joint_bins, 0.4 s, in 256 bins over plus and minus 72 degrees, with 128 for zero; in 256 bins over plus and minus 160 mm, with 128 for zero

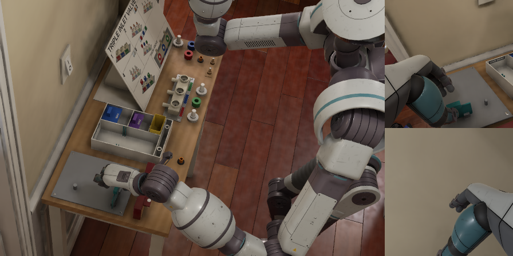R joints 73 14 -13 127 13 -88 102, 721 -100 657, 69 72 -9, 72 -69 7, 119, tips 21 -14 152, 30 130 154, 6 130 155. L joints 33 30 -2 114 44 -76 15, 690 265 102, 9 -31 -95, -98 11 -13, 36, tips 21 -30 153, 34 -86 155, 9 -86 154. Torso joints 510. Camera 574 1358 1775, -5 -63 -78, -99 -8 12

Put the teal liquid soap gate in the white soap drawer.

128 128 128 128 128 128 128 255 128 128 128 128 128 128 128 128 128 126 127 127 125 130 133 123 44 128 124 128 128 133 128 128 133 128 128
